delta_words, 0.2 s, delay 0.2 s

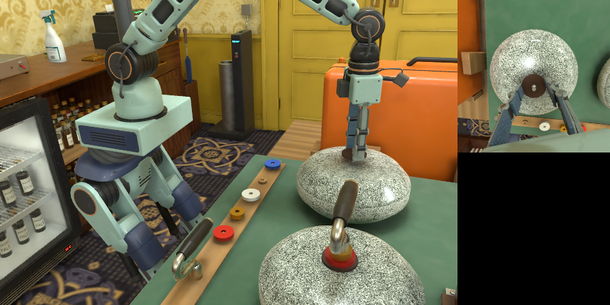R 279 409 835, -1 100 0, -3 0 -100, 52. Base. Camera 1325, -3 44 90, 100 6 0

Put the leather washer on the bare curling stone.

R down 11 close 12
